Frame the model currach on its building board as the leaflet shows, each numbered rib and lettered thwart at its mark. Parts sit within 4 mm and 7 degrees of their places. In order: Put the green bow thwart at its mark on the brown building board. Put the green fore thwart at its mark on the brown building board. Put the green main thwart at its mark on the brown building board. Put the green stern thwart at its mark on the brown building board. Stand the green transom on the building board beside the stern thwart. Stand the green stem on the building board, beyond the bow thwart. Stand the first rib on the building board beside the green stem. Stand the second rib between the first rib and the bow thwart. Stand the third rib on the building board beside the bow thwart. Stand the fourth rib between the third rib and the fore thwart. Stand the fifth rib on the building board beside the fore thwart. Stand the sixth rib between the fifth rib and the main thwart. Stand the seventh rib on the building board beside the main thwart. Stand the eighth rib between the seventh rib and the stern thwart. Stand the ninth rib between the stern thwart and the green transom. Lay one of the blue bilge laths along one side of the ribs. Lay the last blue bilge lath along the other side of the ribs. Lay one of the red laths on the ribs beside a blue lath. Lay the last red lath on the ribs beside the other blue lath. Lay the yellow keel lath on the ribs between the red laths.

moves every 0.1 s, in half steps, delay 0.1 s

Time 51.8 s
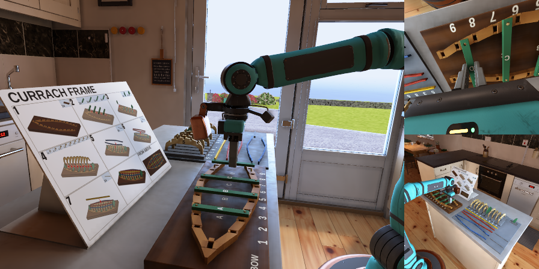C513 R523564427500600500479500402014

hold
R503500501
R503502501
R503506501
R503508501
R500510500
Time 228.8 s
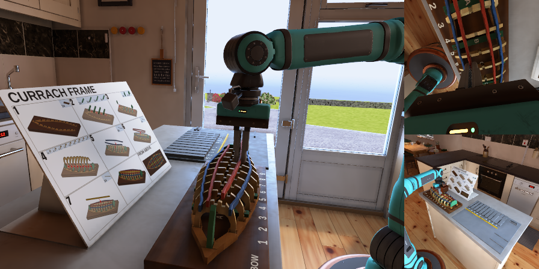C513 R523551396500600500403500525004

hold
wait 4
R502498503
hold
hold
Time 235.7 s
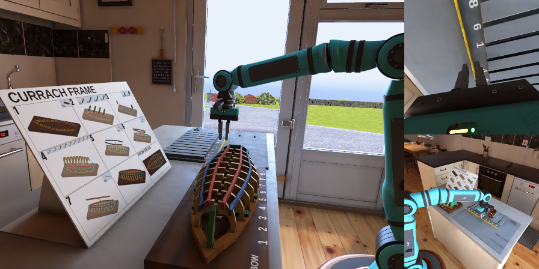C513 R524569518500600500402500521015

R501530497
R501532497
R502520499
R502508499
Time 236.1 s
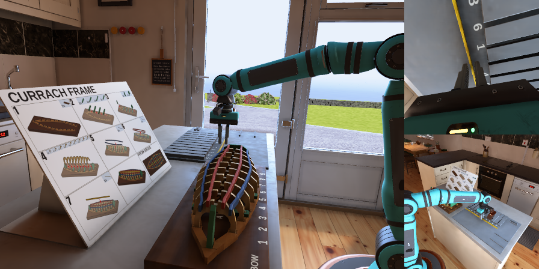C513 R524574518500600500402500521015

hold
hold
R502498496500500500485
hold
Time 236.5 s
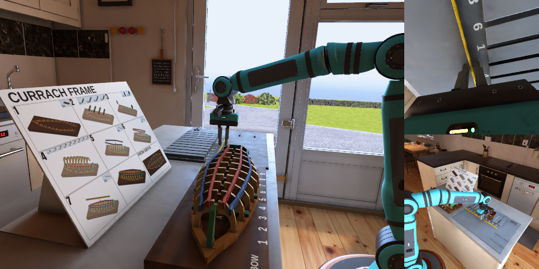C513 R524575518500600500402500521015

hold
R502496499
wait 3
R500474493
R500448484
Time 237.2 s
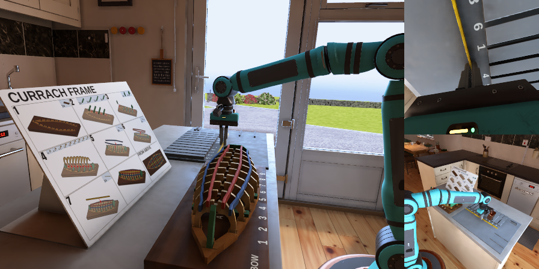C513 R524575518500600500402500521004

R499422461
R499412437
R498416412
R496426397
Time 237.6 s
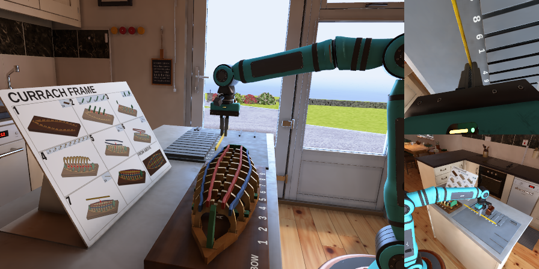C513 R524562511500600500402500521004

R496438385
R496448381
R495456377
R494462375
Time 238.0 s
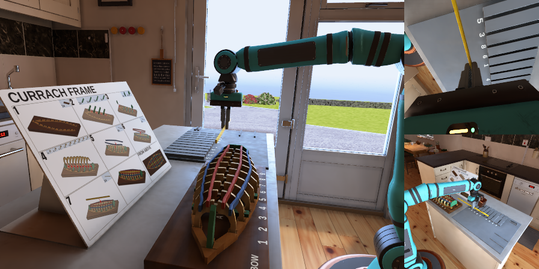C513 R523551491500600501402500521004

R495468372
R495472372
R495476372
R497476371
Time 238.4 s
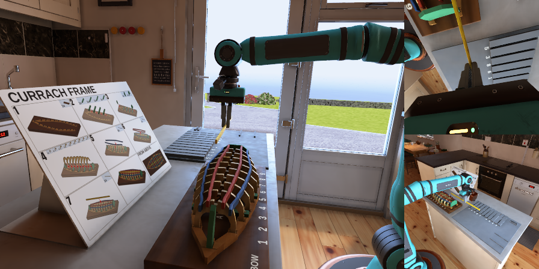C513 R521546469500600501402500521004

R496480369
R496482369
R494484370
R494486370
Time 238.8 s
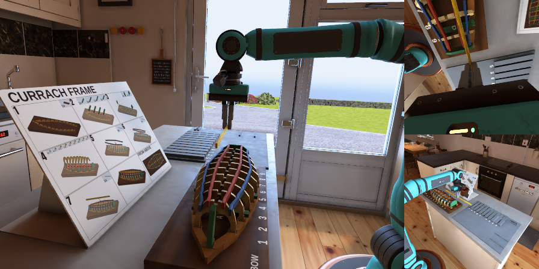C513 R520543447500600501402500521004

R494490370
R496494369
R496498369
R495504372
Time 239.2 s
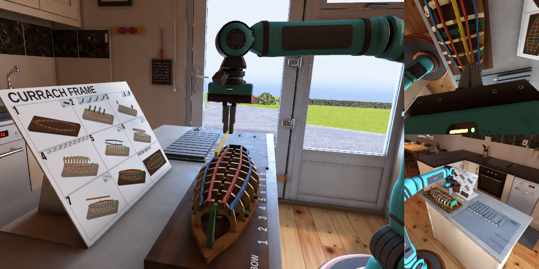C513 R519541424500600501402500521004

R495516379
R496528393
R497536418
R500540446
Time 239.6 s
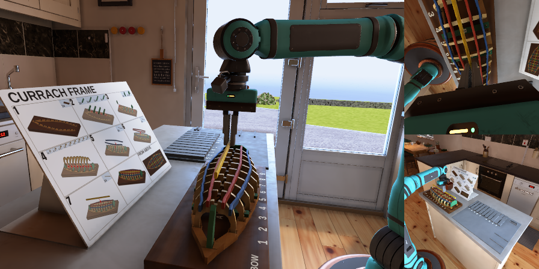C513 R517544403500600501402500521004

R500534472
R500524488
R501512497
hold
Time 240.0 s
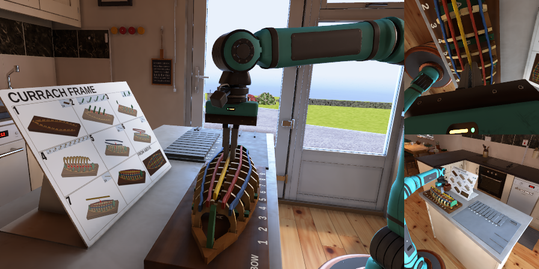C513 R517550398500600500402500521004

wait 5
R502498503
hold
hold
hold
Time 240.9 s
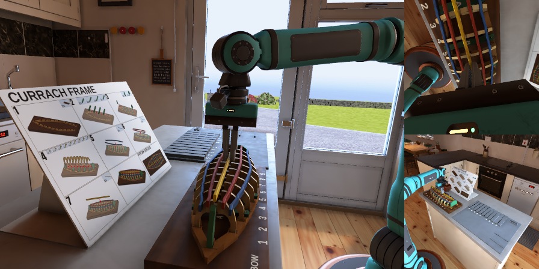C513 R517550398500600500402500521004

hold
R504500502503502501500
R503504501504502500500
R502506499
R500508496
R501510497
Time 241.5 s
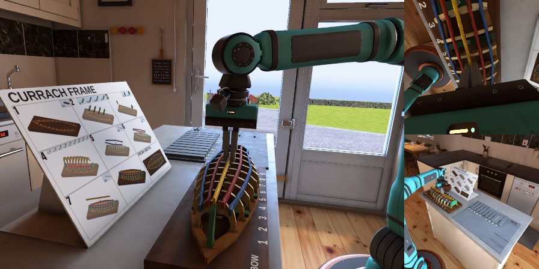C513 R517551398500600502402500522004

R502512499498500501500
R503512501
R503510501497500502500
R503506501
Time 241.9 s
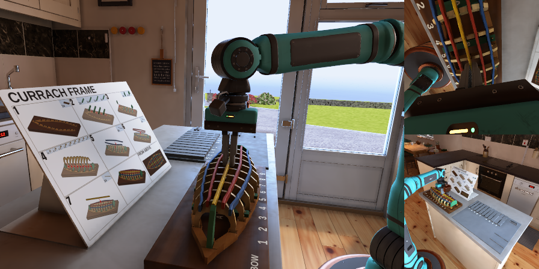C513 R517554398500600501402500522004

hold
hold
hold
R501498502500500500510
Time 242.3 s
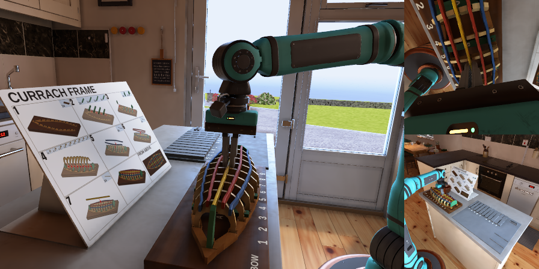C513 R517555398499600500402499522004

R503498501499500498508
R503496501
hold
hold
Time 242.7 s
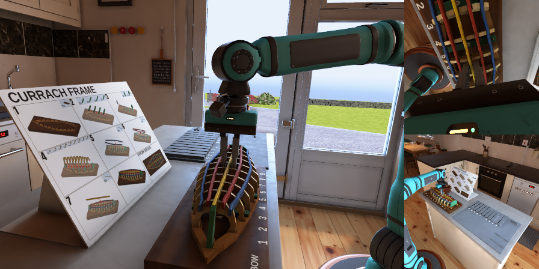C513 R517555398500600500402500522012

hold
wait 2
R504476502
R507452500
R522426498
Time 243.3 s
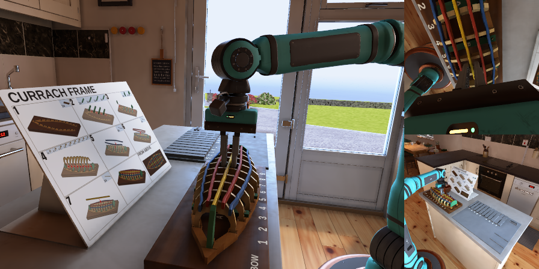C513 R517553398500600500402500522012

R540412492501500502540
R561408489501500502540
R578412486500500500540
R588422484499500498526
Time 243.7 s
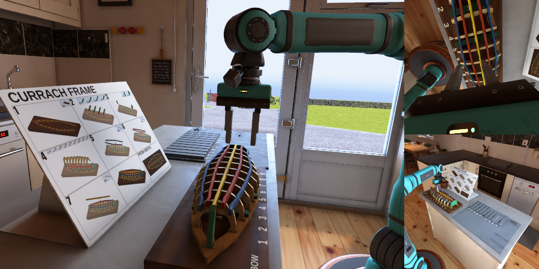C513 R524538396499600500402499522055

R595430482
R595442482
R588456484
R572480487
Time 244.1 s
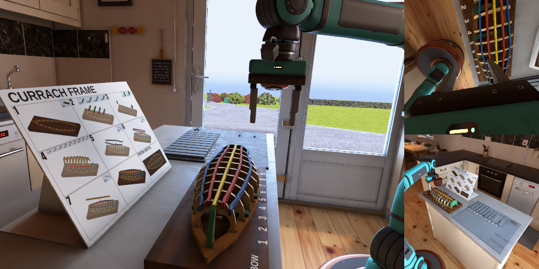C513 R540526393500600500402500522070

R553500491
R532510495
R515510498
hold
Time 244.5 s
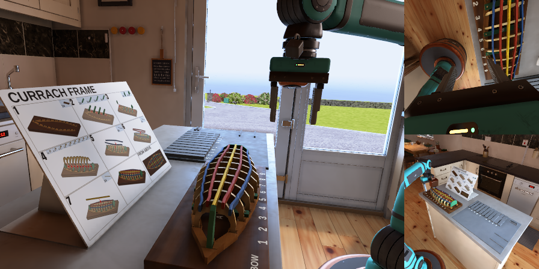C513 R549526391500600500402500522070

hold
hold
hold
hold
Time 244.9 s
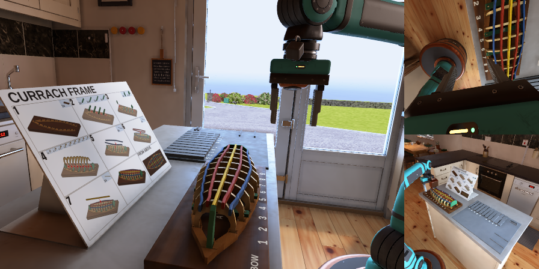C513 R549527391500600500402500522070

R503498501
hold
hold
hold
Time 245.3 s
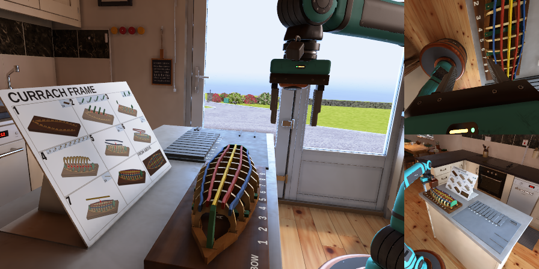C513 R549527391500600500402500522070

done
